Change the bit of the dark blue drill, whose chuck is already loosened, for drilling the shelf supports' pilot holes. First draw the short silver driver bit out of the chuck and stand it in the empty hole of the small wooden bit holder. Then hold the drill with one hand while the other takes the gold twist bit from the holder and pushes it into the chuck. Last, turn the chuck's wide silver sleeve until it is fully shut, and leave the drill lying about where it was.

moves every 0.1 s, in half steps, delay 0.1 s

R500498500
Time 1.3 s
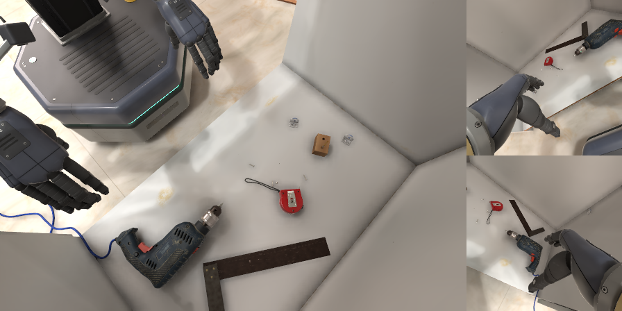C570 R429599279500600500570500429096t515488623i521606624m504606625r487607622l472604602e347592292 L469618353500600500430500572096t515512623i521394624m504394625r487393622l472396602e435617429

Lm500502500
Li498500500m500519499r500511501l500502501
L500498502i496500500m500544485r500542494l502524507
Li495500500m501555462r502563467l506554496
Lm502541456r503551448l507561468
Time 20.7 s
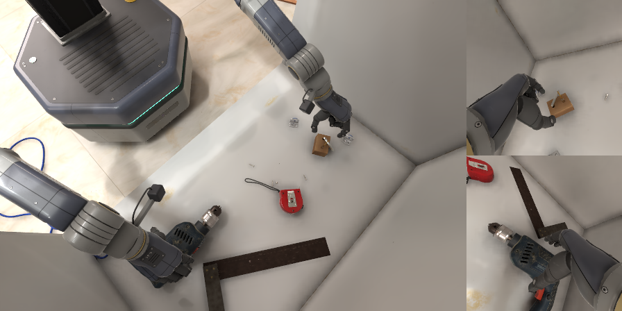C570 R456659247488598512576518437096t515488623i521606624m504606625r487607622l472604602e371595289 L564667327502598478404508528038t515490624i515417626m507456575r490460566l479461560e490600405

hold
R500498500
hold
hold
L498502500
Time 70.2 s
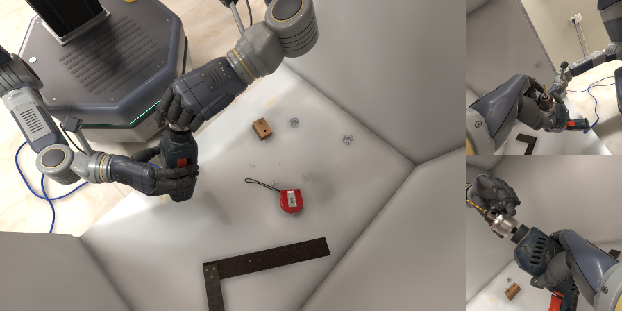C570 R466625292578542547562465430080t514498624i520593625m504594625r487594621l471596607e359622343 L470599303451586486567548556038t515490624i515417625m506456574r490460566l478461560e509571398

Lt500496500i500504500
Lt500495500i500505500
Lt500495500i500505500
Lt500496500i500505500
Lt500496500i500505500
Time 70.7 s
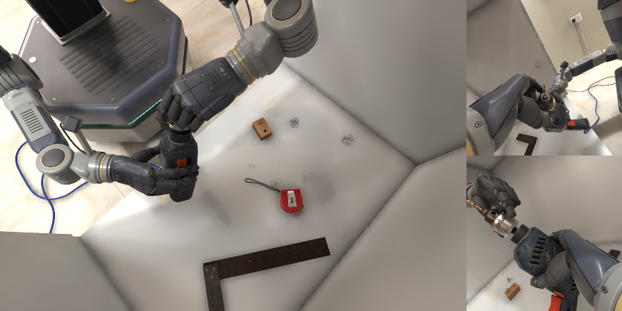C570 R466625292578542547562465430080t514498624i520593625m504594625r487594621l471596607e359622343 L470598303451586486567548556031t515485624i515422625m506456574r490460566l478461560e509571398

Li500505500
Lt500501500i500505500
Li500505500
Li500505500
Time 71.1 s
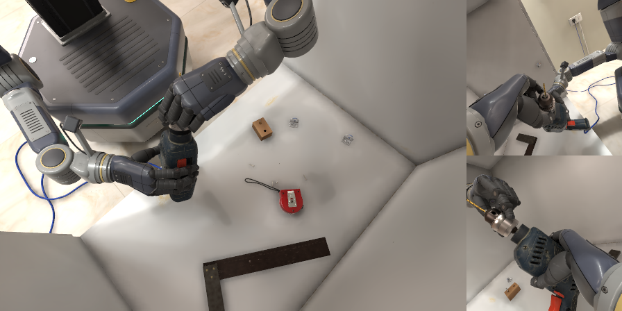C570 R466625292578542547562465430080t514498624i520593625m504594625r487594621l471596607e359622343 L470598303451586486567548556027t515484625i515427625m506456574r490460566l478461560e509571398

Li500505500
Lt500494499i500505499
Lt501482497i502514496m500500498r500500498l501500498
Lt502472494i503524492m500500497r500500497l501500497
Lt502471493i504527490m500500497
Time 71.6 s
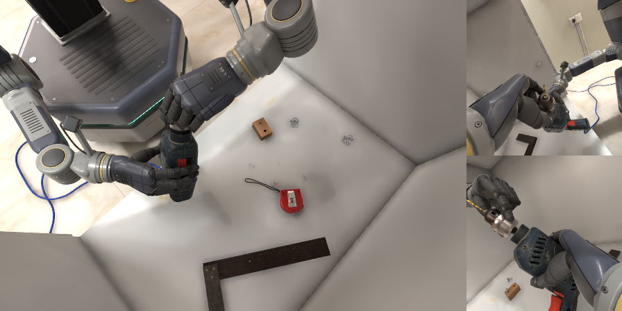C570 R466625292578542547562465430080t515498624i520593625m504594625r487594621l471596607e359622343 L470598303451586486567548556024t515483624i515432625m506456573r490460565l479461559e509571398

Lt503470493i505528490m500500497r500500497l501500497
Li505528490m500500497r500500497
Lt503471492m500500497l501500498
Lm500500497r500500497l500500498
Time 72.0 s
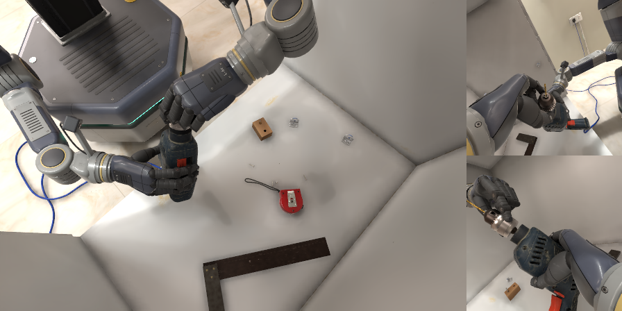C570 R466625292578542547562465430080t514498624i520593625m504594625r487594621l472596607e359622343 L470599303451586486567548557023t515482624i518432625m507456569r490460561l479461556e509571398

L498496500500500500500
Lm500500497r500499497l500500498
hold
L500498502m500500497r500499498l500499498
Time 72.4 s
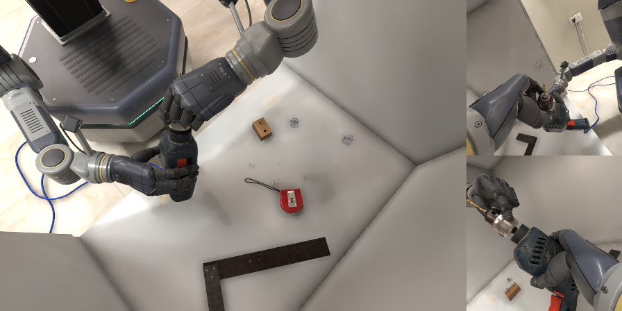C570 R466625292578542547562465430080t515498624i520593625m504594625r487594621l471596607e359622343 L470598303451586487567547557023t515482624i516432625m507456566r490460559l479461553e509571398

R498492500500498502500 L500498502499506496500
R498492500500496502500 L498496500497514492500
R498492498501496504500 L498496500496516488500m500499499r499499499l500499499
R496492499501494504500 L498498500498518488500
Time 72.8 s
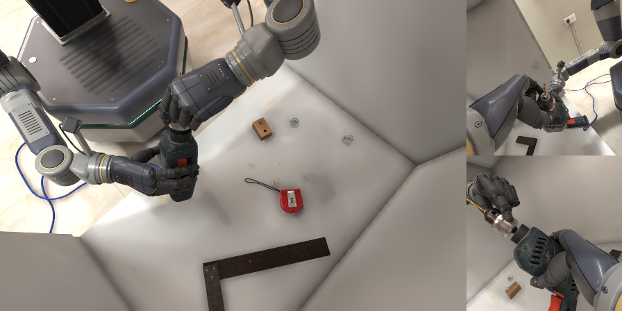C570 R466625292576543549564466431080t515498624i520593625m504594625r487594621l471596607e358622341 L470598303453588489573546551023t516482624i516432625m507456564r491459557l479460552e509570396

R496492499501492504500 L496496501496522486500
R498492498501492506500t502539499l500498501e479492457 L496496501495526483500r500498499l500499500
R498490498503492506500e481490456 L496496501495528481500
R496492499503490506500e486490460 L496496501495530481500
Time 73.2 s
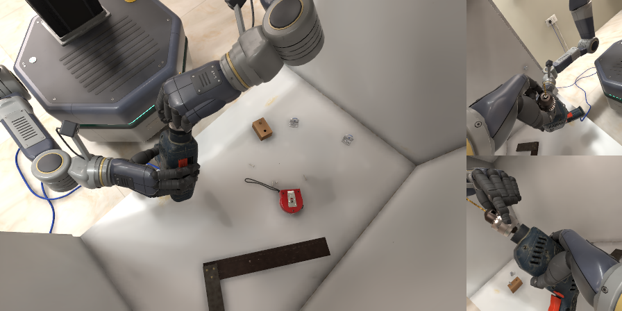C570 R466625292572545553568468434080t515498624i520593625m504594625r487594621l471595607e355621334 L470598303461592493584539539023t516482624i516432625m507455563r490458556l478459551e508566390

R496492499501490506500e488490459 L496496501495530481500
R498492498501492506500e490490461 L498496500495528481500
R498490498501492506500 L498496502495528481500
R498490498501490506500 L496496503495528483500
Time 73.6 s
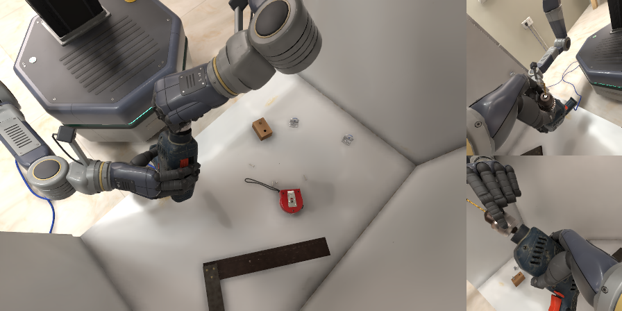C570 R465625292566547559574473439080t514499624i520594625m504594625r487594621l471596607e353619327 L470598303475597497596525515023t516482624i516432625m507455563r490457556l478458551e505560381

R495492497501490506500 L496498503495528483500
R495492497501490506500 L496498503495528481500
R498490498499490506500 L496496503495530481500e483468470
R498490498501492506500 L496496503495530481500
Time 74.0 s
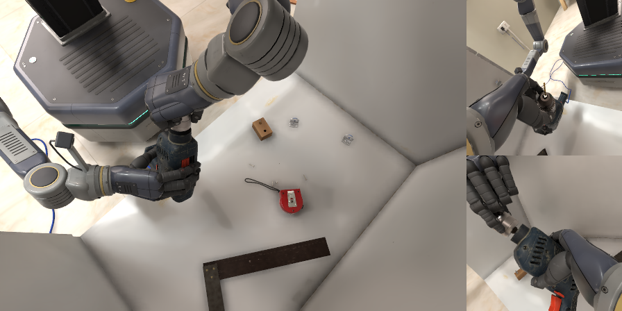C570 R465624292559549564580477444080t514499624i520594625m504594625r487594621l471596607e352616319 L469599303488599497599512492023t516481624i516431625m507455563r490457556l478458551e502555375

R498492498501492508500 L496498503495528481500
R497492496501490506500 L496498503495528481500
R497490496501490506500 L496496503495528483500
R498490498501490506500 L496498503497528482500
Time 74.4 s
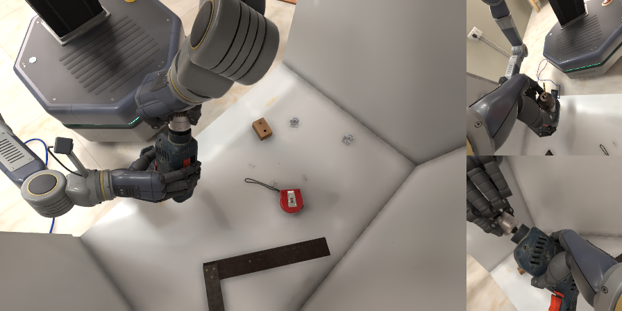C570 R465624292553551568584481449080t514499624i520594625m504594625r487594621l471596607e352614313 L469599303500600495596499473023t516481624i516431625m507455563r490457556l478458551e498550370

R498490498499490506500 L499498504495528481500
R498490498499492506500 L497496505495528481500
R498490498501492508500 L499498504495528481500
R498492498501490508500 L496498503495530481500e488482490
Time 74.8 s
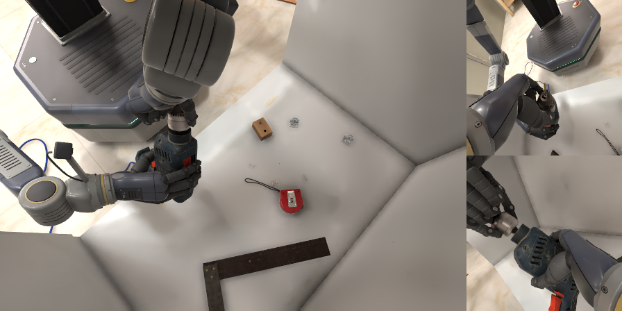C570 R464624292546552572588485455080t514499624i520594625m504594625r487594621l471596607e353611308 L469599304513599491587485453023t516481624i516431625m507455563r490457556l478458551e496546367

R500492498501490506500e508480470 L496498503495528483500
R498492498501490506500t505539499i500477500m500489499l502498501e508488470 L499498504495528483500e491480491
R498492498501490508500e508488472 L499500504495528481500
R499488496499490506500e510482474 L497496505495528481500
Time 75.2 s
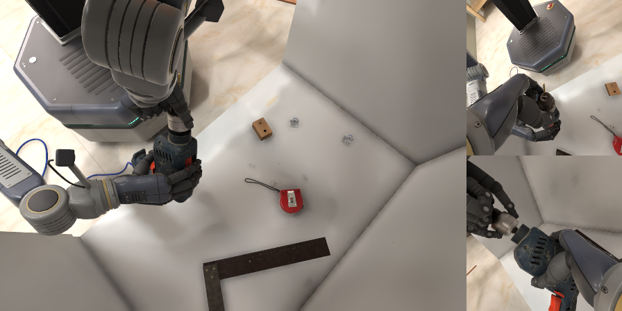C570 R464624292538553576592490461080t514499624i520594625m503594625r487594621l471596607e354608302 L469599304523596484572472436023t516481624i516431625m507455563r490457556l478458551e493543365

R500490498499492506500e510482474 L497498505495528483500
R500492498501492508500e510482476 L499498504493528483500
R500492498501490508500e512482476 L499498504493528481500
R500490498501490508500e512480476 L499498504495528481500
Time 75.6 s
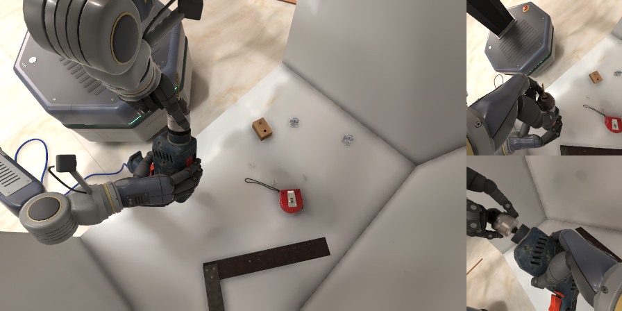C570 R464624292529554579595495469080t514499624i520594625m503594625r487594621l472596607e357605298 L469599304533590472548459423023t515481624i516431625m507455563r490457556l478458551e492539364

R500490498501492508500e513482478 L497498505495528483500
R500490498499492508500e513482480 L499498504495528483500
R500492498499492506500l500498501e513484482 L499498504496524484500
R500492498501494506500e511484482 L499498504496520486500
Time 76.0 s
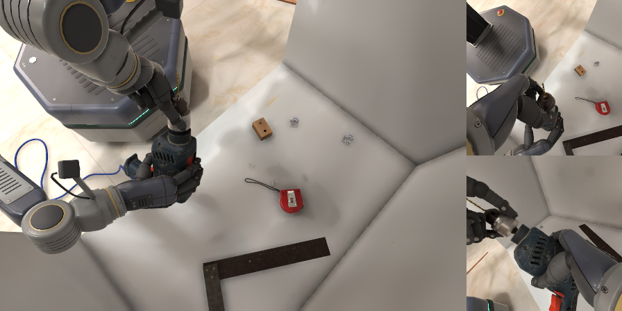C570 R463624291522554581597499475080t513499624i520594625m503594625r487594621l472596607e359602294 L469599304538584462525451416023t516482624i516432625m507455563r490457556l478458551e491536364

R500492500501494506500e510486484 L499498504496518488500
R500492500499494506500e510488486 L498498502496514490500
Rt507538499m501488499l500498501e507490491 L500496502497508494500
hold
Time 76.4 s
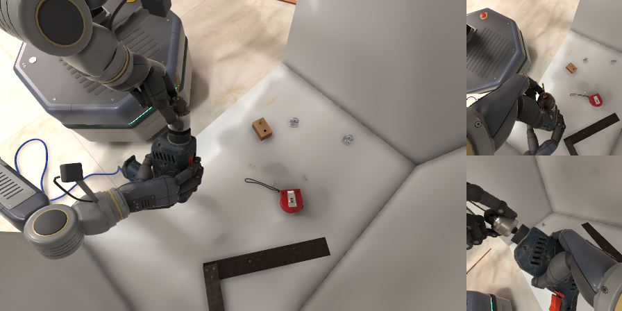C570 R463623291517554582598501479080t513499624i520594625m503594625r487594621l471596607e361600292 L469599304539581456511448415023t516482624i516432625m507455563r490457556l478458551e491534364

hold
L498498502
hold
hold
L498496502t500471492
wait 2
L498496502t500485497i502515496
Lt501500500i500501500
Lt500501500i500499500
Lt500502500i500497500
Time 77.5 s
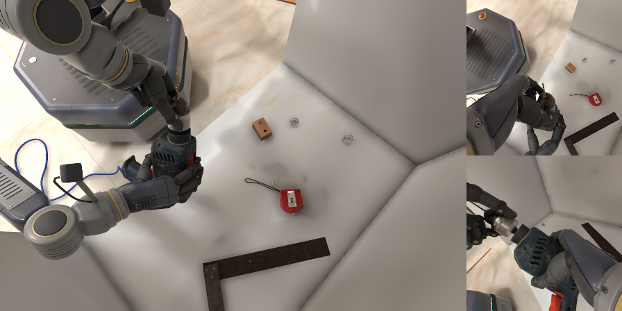C570 R463623291517554582598501479080t514499624i520594625m503594625r487594621l471596607e361600292 L469599304539581456511448415024t516482624i516431625m507455563r490457556l478458551e491534364

Lt499503500i500497500
Lt499507500i500491500m500501503r500501502l500501501
Lt499504500i500491500m500500506r500503503l500500503
Lt499501500i500494500m500500506r500501505l500501504
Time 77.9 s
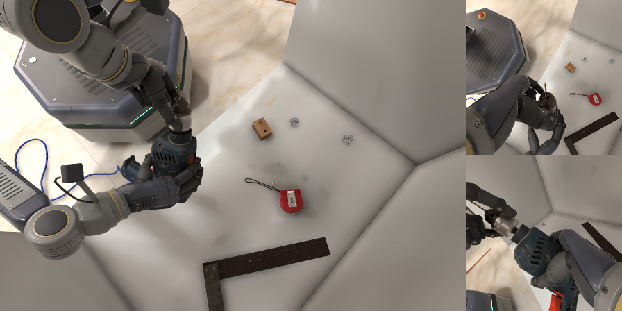C570 R463624291517554582598502479080t514499624i520594625m503594625r487594621l471596607e362600292 L469599304539580455511448415031t516486624i516426626m507456563r490457556l478458551e491534364

Lm500500506r500501503l501503504
Lt499498500m500501505r500499505l501502505
R497494496 L501494506t499500500i500499500m500501504r500501505
R497504492 L502488510
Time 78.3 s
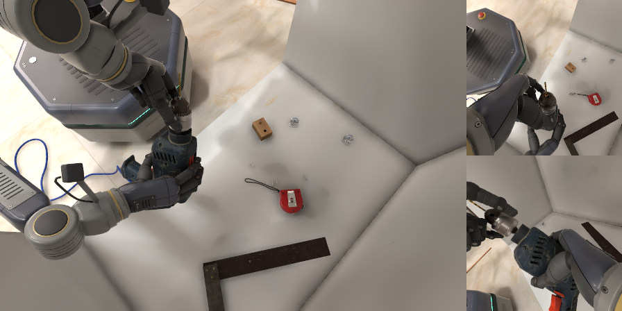C570 R463624291517554582598502479080t514499624i520594625m503594625r487594621l471596607e362600291 L469599304539580455511448415035t515488624i516420626m507456571r490459561l478461556e491534364

R496516484 L502476516t500503500i499497500r500500502l500500501
R494526477498500502500 L506462525496496501500m500500501r500500501
R494530473495502505500 L509458529492490499500t500508500i499492500
R494528477489504508500e503492491 L507466529488482500500t500509500i500491500l501500501
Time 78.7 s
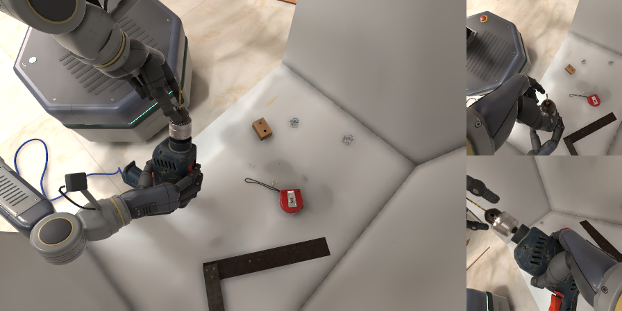C570 R462629288517555582598502479080t514499624i520594625m503594625r487594621l471596607e363600292 L470594308540580455512447416037t515489624i515417626m507457574r490459565l478461559e494531367

R495522481485506510500e496490490 L504474526484478500500
R498512486484506515500e492488489 L506478525482478501500t500505500i500495500
R498504490482508515500e492488487 L506484523480476501500
R501502492478508516500e490486487 L505496517478474501500
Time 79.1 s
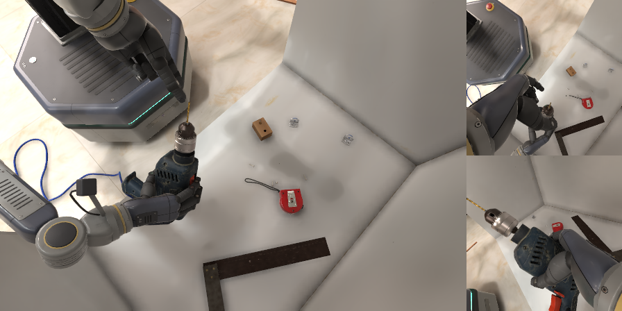C570 R462636284515563576597507475080t514499624i520594625m503594625r487594621l471596607e362599291 L472588313546575452523438425051t515498625i515408626m506457574r490460566l479461560e498528374

R501502492478508518500e492484487 L504504514478472501500
R501500492478508518500e494484487 L504510512478470501500
R501500492478508516500e496482484 L504514510478470501500
R501500492478508516500t503537499m502488499r501491501e498480484 L504514510476472502500
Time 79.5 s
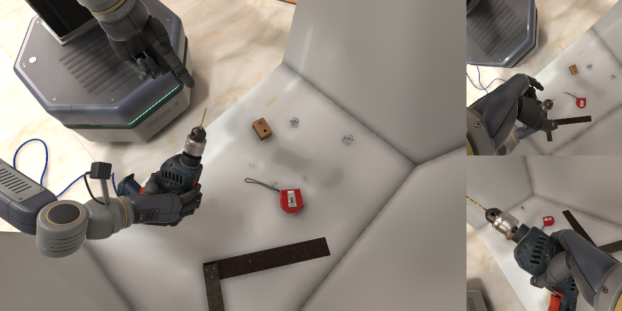C570 R462639282511576565593514467079t516500624i520594625m503594625r487594621l471596607e360597289 L473588316556567452538427444053t515500625i514406626m507457574r490460566l479461560e502528379

R501502494480508515500e502480484 L504514510476472502500
R501500494480508515500 L504514510478472501500
R501500492478508518500t502537499r501493500l501498501 L504514510478472501500
R501502492478508518500 L504514510476470502500e508502513
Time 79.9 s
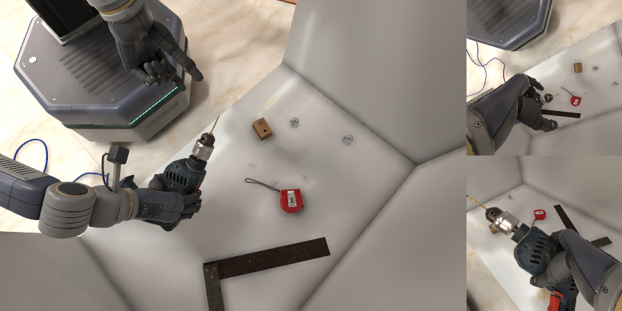C570 R462642280507584553590518460079t516500624i520594625m504595625r487594622l471596607e360593286 L474591317565560454548420464053t515500625i514406626m507457574r490460566l479461560e504529382

R500504488480508515500 L503514508476470502500
R499508480484506513500t500537499m501487499 L503512508476472502500
R498512472484506513500e519484489 L504514510478472501500
R497514470484506513500e519486489 L503514508478472501500
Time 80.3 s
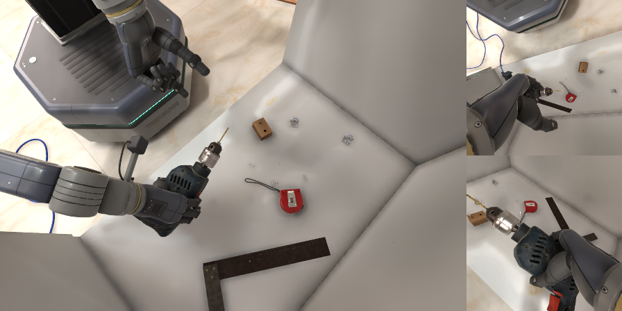C570 R461646277499592539584522451079t517500625i520595625m504595625r487595622l472596607e362590283 L476595319575552460555416494053t515500625i514406626m506457574r490460566l479461560e506530385

R497516468486504512500e519488491 L503516508476470502500
R496518464485504510500t498536498i500475500e521490493 L507520509476470502500
R498520458487506510500e521490495 L511524508476472502500
R497524452489504508500e524494496 L515530508478472501500
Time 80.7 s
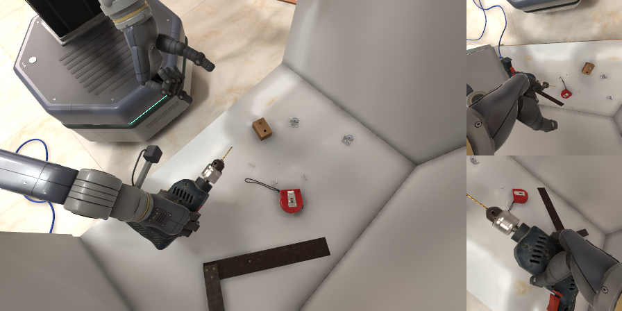C570 R460652269492596528580523445079t517500625i520595625m504595625r487595622l472596607e366588282 L477598321583547470554418521053t515500625i514406626m507457574r490460566l479461560e507533385

R494528446489504508500e524496498 L515534508478470501500
R493530444491504507500e526496500 L516532510476470500500
R494528448491502507500t497536498e528496500 L518532509476472500500
R495522456493502505500e526496500 L520536509478472501500
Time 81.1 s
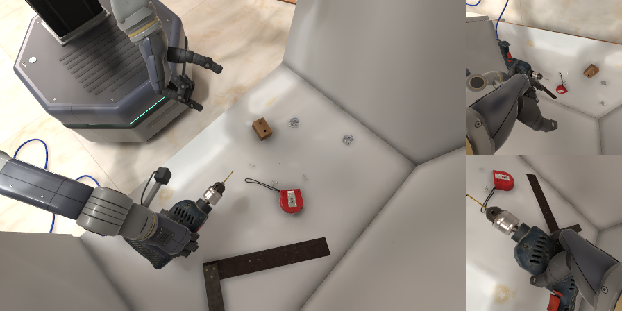C570 R459659259488597522577523441079t517500625i520595625m504595625r487595622l472596607e371588282 L480605323588544480548424543053t515500625i514406626m507457574r490460566l479461560e508539385

R496518464492502503500e525498502 L522542509478470501500
R497518470494502503500e525500504 L526546508476470502500
R497518480496502503500t496536498e523502503 L530550508476472502500
R498512490e516502502 L530550510476472502500
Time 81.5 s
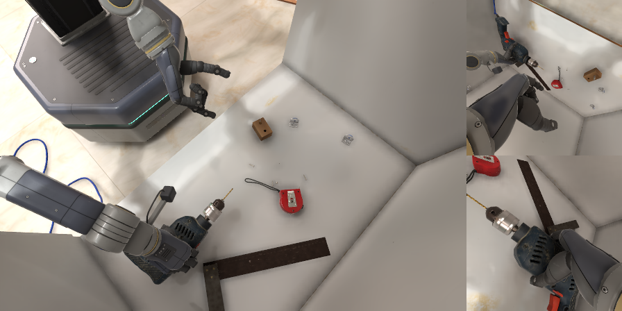C570 R458668249485597518576523439079t516500625i520595625m504595625r487595622l472596607e376588283 L486615325591542494534435568053t515500625i514406626m507457574r490460566l479461560e508548386

R500510498e513504504 L530550510476472500500
R502508500e515504504 L530550510478472499500
R500508500e511504504 L530552510478472501500
R500504500e512504502 L530552508476472502500
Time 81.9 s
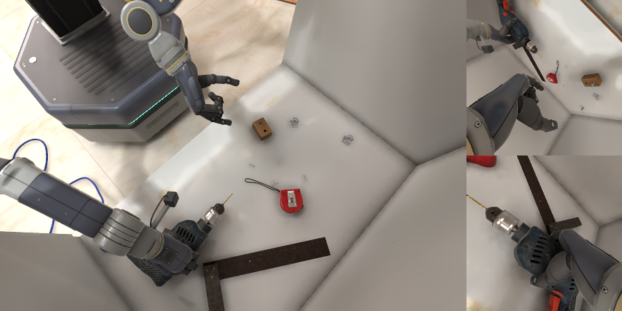C570 R458674248484597517575523438079t516500625i520595625m504595625r487595622l472596607e379589284 L493627327590542507518449584053t515500625i514406626m507457574r490460566l479461560e508559388

R500500500t495536498i501475500e510504502 L530550508476470502500
R502496500e510500500 L532550509478470501500
R500496500e508498499 L532552509478472501500
Re506500499 L532552509476472502500
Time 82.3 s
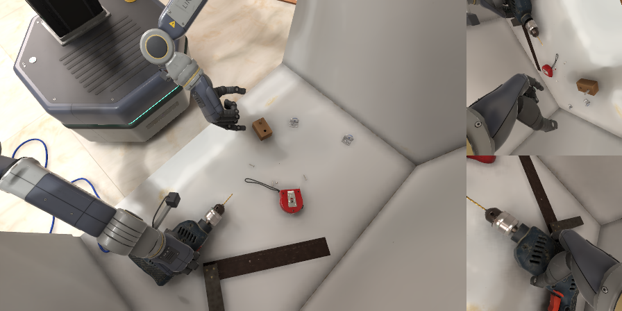C570 R458676248484597516575522438080t515500624i521594625m504595625r487595622l472596606e380590285 L500639330587546520498465593053t515500625i514406626m507457574r490460566l479461560e507570391

R498496500 L530550510476472500500
L530550508478472499500
L531550507478472501500
L532550509476472502500
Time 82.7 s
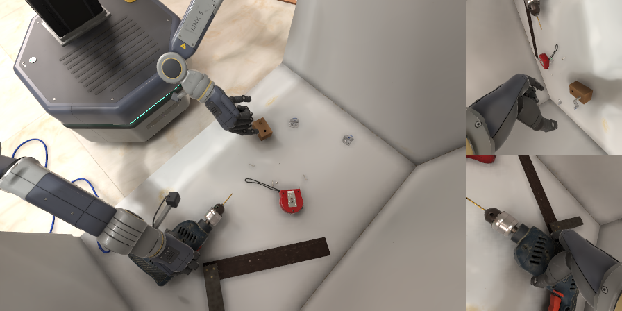C570 R458676248485598516575522438080t515500624i521595625m504595625r487595622l472596606e380590285 L507651332581551530477481595053t515500625i514406626m507457574r490460566l479461560e503581394

L530546510478474501500e481532505
L525538506482478501500
L517528505486484500500
L511518504490488502500
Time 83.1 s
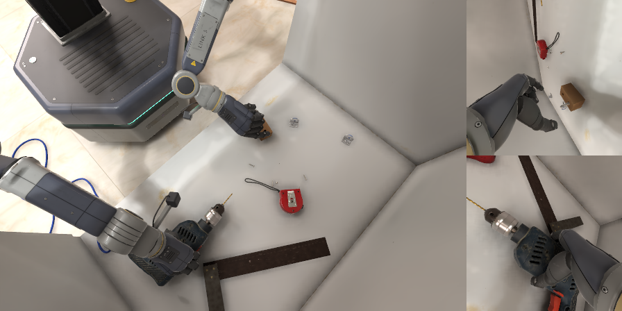C570 R458676248485598516575522438080t515500624i521595625m504595625r487595622l472596606e380590285 L512660334574556536460495591053t515500625i514406626m507457574r490460566l479461560e499588395

L506510501494494501500
hold
L500500502
L500498502500500500500
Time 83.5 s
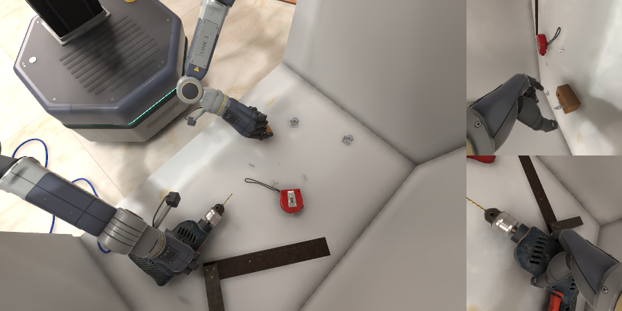C570 R458676248485598516575522438080t515500624i521595625m504595625r487595622l472596606e380590285 L515665334571559538453500588053t515500625i514406626m506457574r490460566l479461560e498590396

L500498500
hold
Rt497536499i499475500m501487499r501492500l499497501
hold
hold
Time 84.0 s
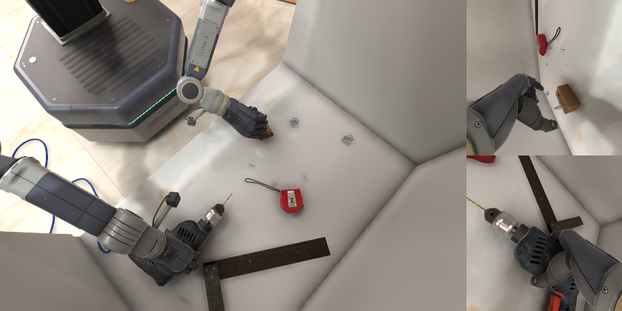C570 R458676248485598516575522438080t515500624i521595625m504595625r488595622l472595607e380590285 L515665334571559538453500588053t515500625i514406626m506457574r490460566l479461560e498590396

Rr501491501l499497501 L500500500
hold
L500500500
hold
Rr501492500
R500490500500500500500
hold
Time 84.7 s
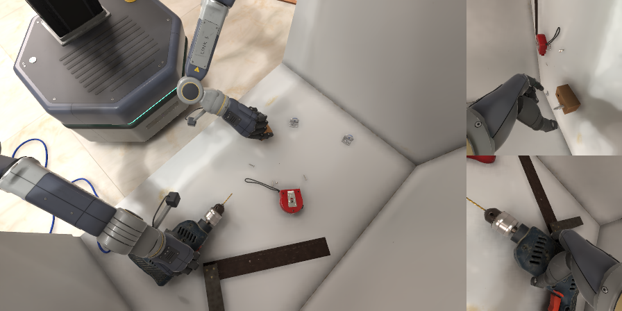C570 R458676248485598516575522438080t515499624i521595625m504595625r488595622l472594607e380590285 L515665334571559538453500588053t515500625i514406626m506457574r490460566l479461560e497590396

hold
hold
R500488500500500500500
hold
hold
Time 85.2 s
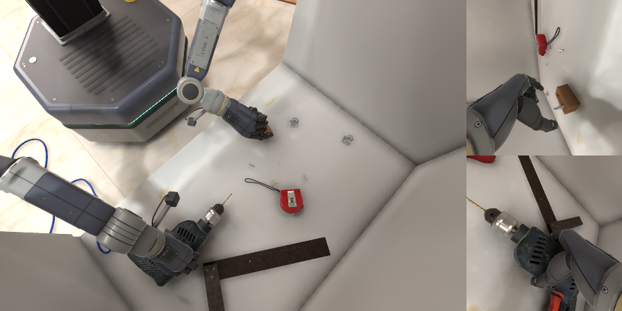C570 R458676248485598515575521438080t514499624i521595625m504595625r488595622l472594607e379590285 L515665334571559538453500588053t515500625i514406626m506457574r490460566l479461560e497590396

Rt499536499
Rt499535499 Li500498500
R500498502t499517501i500488501m500494500r500496500l500498501 L500502500t501498500i501500500
Rt500499500i500501500m500501500r500501500l500501500 L500508500t501493501i501506501m500500498r500500498l500500498
R500496502t500499500i500502500m500502500r500502500l501500500 L500518502t500499500i500503500m500499500r500500501l500500499
Rt500498500i500503500m500503500r500503500l500502499 L500530502t500497500r500501500
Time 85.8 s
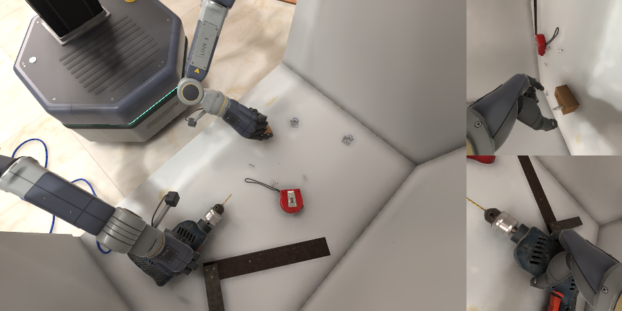C570 R458676248486598515575521438082t515498624i521595625m504595626r487595622l472595607e379591285 L515666334571559538453500588050t515497625i515407626m507457574r490460565l479461559e497591396

Rt499499501i500504500m500504500r500504500l500503499 L502534500t500502499i500499499m500500501r500500501l500500501
Rt500497500i500505500m500502500r500504500l499506497 L500534500t500499500
R498496500t501495499i500507499m500508500r500508500l500510494 L500530500t500493500i500506500m500500497r500500498l500500498
R498492500502500502500t501500500i500503500m500502500r500504500l500505497 L500522502t500498500i500501500m499500500r499500500l500500501
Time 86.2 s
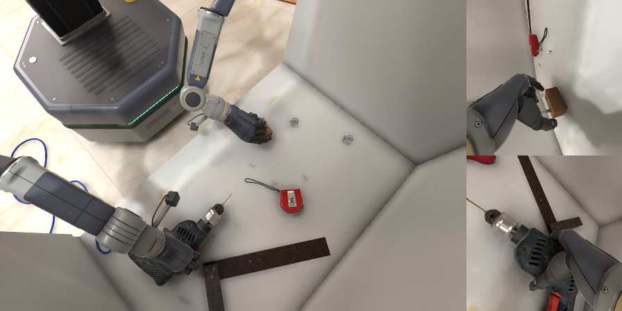C570 R458675248485598515575521438095t514491624i521602625m504599626r487600622l472598606e379590285 L515674334571559538453500588048t515496625i515409626m507456574r490460566l479461559e494594394

R498476502t501494498i500505498m500508499r500507499l500508496 L500514500t500495500i500505500m500500499r500500499l500500499
R498454502t500497499i500502499m500501499r500500499l499503499 L500508500t500504500i500499500m500500502r500500501l500500501
R499436506500500502500t500493497i500507497m500508497r500507497l499506496 L500504500
R500430516t500497499i500507497m500502499r500501499 Lt500501500i500500499
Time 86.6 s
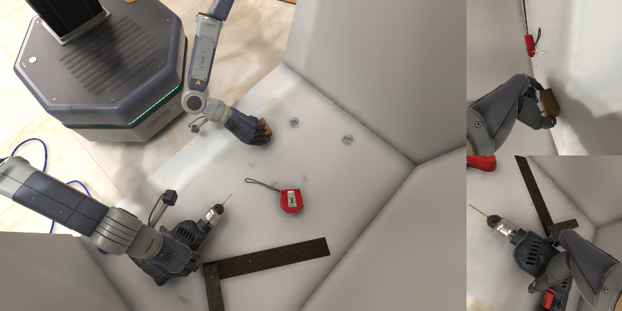C570 R458668248485597516575522438096t515487622i521603625m504606625r487606621l472604602e377589284 L515677334571559538453500588044t515493625i515412626m506456574r490460565l478461559e492596394

R502428524t500497498i500509496m500505498r500506498l500505497e477476481 Lt500497500i500503500
R503428530t500498499m500503499e481472481 Li500504500
R503432534i501507497l500502499 Lt500497499i500506500
R504442538 Lt500497500
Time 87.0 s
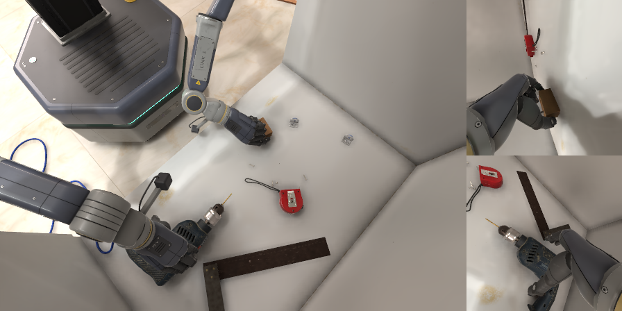C570 R459652253484597516575522438096t515483620i521609623m504611623r487612619l472609599e372584280 L515677334571559538453500588041t515492625i515415626m506456574r490460566l478461559e492596394

R503456534 Lt500497500i500505500
R504470524i500502499 Lt500499500i500501500
R502482514i500501499 Lt500495500i500506500m500500499r500500499
R501492508 Lt500491500i500509500m500500497r500500497l501500497
